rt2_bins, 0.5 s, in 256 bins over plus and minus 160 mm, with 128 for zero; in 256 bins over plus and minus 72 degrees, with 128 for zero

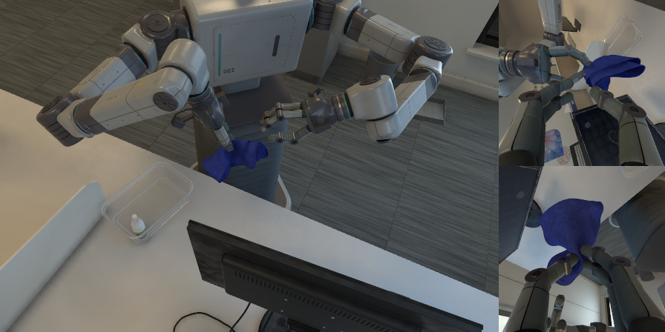R 440 -183 402, 12 32 -94, -99 -1 -13, 2, tips 0 -13 146, 12 6 147, -12 6 148. L 481 -95 454, -24 -87 -43, 14 41 -90, 24, tips 0 21 146, 12 -20 147, -12 -20 146. Camera 1004 -353 1080, -56 23 -79, 33 94 4

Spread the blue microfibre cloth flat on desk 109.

0 128 128 128 128 128 128 255 128 128 128 128 128 128 128 128 128 127 123 130 128 128 128 206 128 128 128 128 128 128 128 128 128
